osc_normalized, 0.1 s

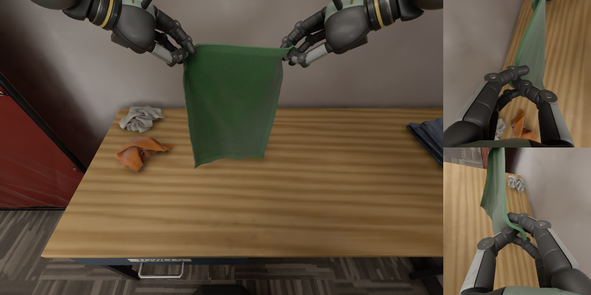R 578 -150 1251, 42 66 -63, 89 -16 43, 0, tips 0 -4 144, 23 -8 143, 0 14 148, -23 -6 142. L 578 84 1254, 45 -64 -62, -88 -19 -44, 0, tips 0 0 141, 23 10 142, 0 -17 149, -23 4 142. Base. Head 0 49. Camera 131 0 1444, 66 0 -75, 0 -100 0

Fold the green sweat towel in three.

[0.013, 0.004, -0.005, 0.000, 0.000, 0.000, 1.00, 0.000, 0.000, 0.000, 0.000, 0.000, 0.000, 0.000, 0.000, 0.000, 0.000, 0.000, 0.000, 0.011, 0.001, -0.003, 0.000, 0.000, 0.000, 1.00, 0.000, 0.000, 0.000, 0.000, 0.000, 0.000, 0.000, 0.000, 0.000, 0.000, 0.000, 0.000, 0.000, 0.000, 0.000, 0.000, 0.000]
